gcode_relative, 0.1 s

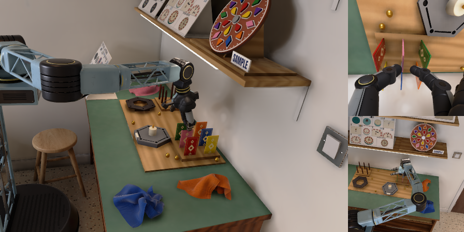R 801 -235 149, 28 10 -95, -6 99 9, 17, tips 0 -21 176, 30 125 157, 0 19 178, -30 125 157. Base. Camera 356 -1284 748, 30 84 -45, 95 -28 12

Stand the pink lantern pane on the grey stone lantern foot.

G91 G1 X0.0 Y-0.5 Z-5.1 A-0.1 B-0.1 C0.0 S17.6
